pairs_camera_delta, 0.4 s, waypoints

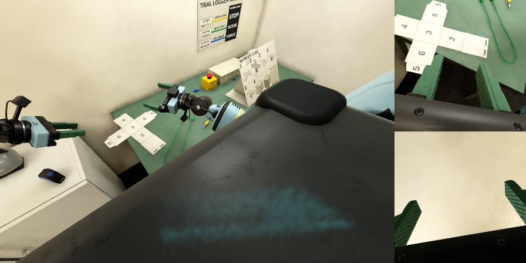R -178 -152 634, -94 -25 24, -35 79 -51, 110. L -422 -8 540, 47 -6 88, 80 46 -39, 44. Base. Camera 1438, 0 -63 -77

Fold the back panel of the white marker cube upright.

R: position x=-49 y=+8 z=-39 rotation rx=+2.4 ry=-9.7 rz=+4.4 | L: position x=-6 y=-5 z=+3 rotation rx=+0.1 ry=-0.4 rz=+0.0 | base forward=+0 left=+0 turn_left=+0.0
